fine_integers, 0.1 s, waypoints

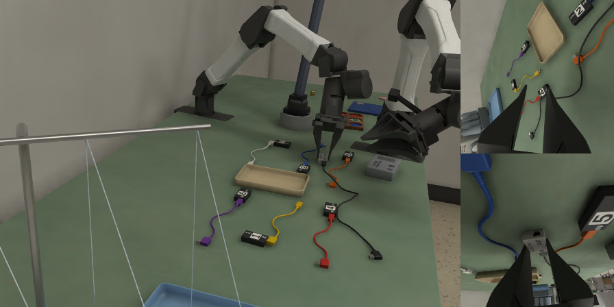R 235 165 15, 51 11 -86, -26 97 -3, 24. L 382 298 128, 48 -70 -53, -41 36 -84, 28. Camera 1432 477 487, -83 -41 -37, -46 89 6
23461,16546,1497,-3494,25741,530,2387,38167,29842,12798,-9274,23927,-13838,2843

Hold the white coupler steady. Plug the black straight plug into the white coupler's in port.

23446,16541,1501,-3489,25745,530,1417,38193,29838,12773,-9259,23920,-13831,2843
